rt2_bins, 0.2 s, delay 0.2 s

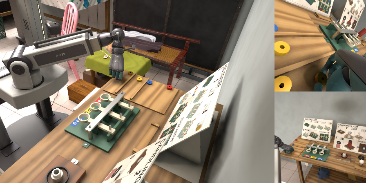R 472 269 8, 0 0 -100, 60 -80 0, 7, tips 17 28 104, 18 65 105, 6 35 83, -8 30 75, -17 31 67. Base. Camera 1022 -488 658, -39 69 -61, 83 55 9

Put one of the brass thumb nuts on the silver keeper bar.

0 131 124 160 128 128 132 255 128 128 128 128 128 128 128 128 126 128 128 126 128 128 126 128 128 128
